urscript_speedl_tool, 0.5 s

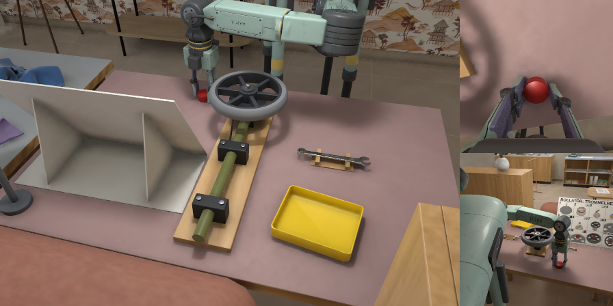R -93 637 995, 0 100 0, -89 0 46, 42. Base. Camera 1459, -2 66 75, 100 3 0

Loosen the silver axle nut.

speedl(in_tool([0.000, 0.000, 0.001, 0.00, 0.00, 0.00]), a=5)
rq_move(123)
set_base([0.000, 0.000, 0.000])
